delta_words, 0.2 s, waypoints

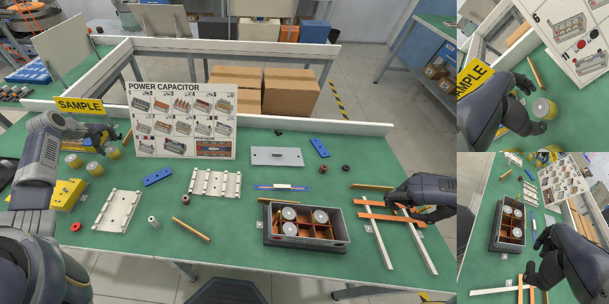R 407 439 179, 0 100 0, -86 0 51, 13, tips 17 27 106, 17 66 108, 6 44 74, -10 40 66, -22 40 59. L -483 576 515, 0 100 -1, -10 -1 -99, 63, tips 15 -8 124, 24 -85 125, 7 -85 126, -10 -40 66, -21 -39 59. Base. Head 6 50. Camera 647, 0 77 64, 100 0 0

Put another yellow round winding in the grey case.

R right 0 open 1t501500500i500500500m500500500r500500499l500500500 L right 1 down 1 close 1t500500500i500500500m500500500r500500500l501500500 B500500500
